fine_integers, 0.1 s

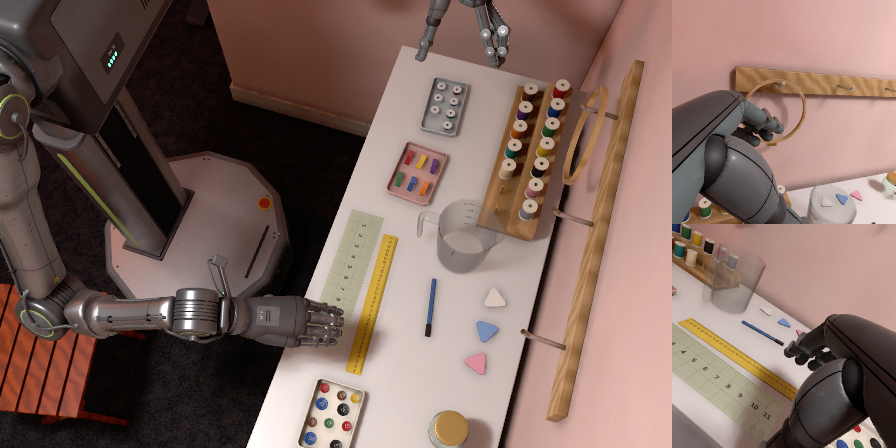R 558 -304 942, 19 24 -95, 94 24 24, 114, tips 18 -13 147, 25 124 148, 5 125 149, -15 125 145, -33 123 122. L 701 168 1216, 19 -73 -66, -96 0 -28, 114, tips 18 13 147, 25 -124 148, 5 -124 149, -15 -125 145, -33 -123 122. Camera 793 -599 2208, -17 36 -92, 94 34 -5
55831,-30409,94205,18769,24673,4783,11420,1778,-1266,14698,2509,12408,14843,471,12465,14913,-1492,12510,14472,-3343,12297,12238,70098,16763,121614,16995,-19204,10412,11420,1790,1258,14702,2510,-12407,14843,473,-12447,14911,-1495,-12528,14466,-3342,-12296,12239

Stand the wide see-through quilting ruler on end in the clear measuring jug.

55275,-28634,90183,16220,25649,3652,11420,1774,-1263,14699,2510,12406,14843,469,12463,14914,-1494,12507,14473,-3343,12294,12240,70092,16748,121616,16984,-19204,10432,11420,1790,1258,14702,2509,-12407,14843,473,-12447,14911,-1495,-12528,14466,-3342,-12296,12239
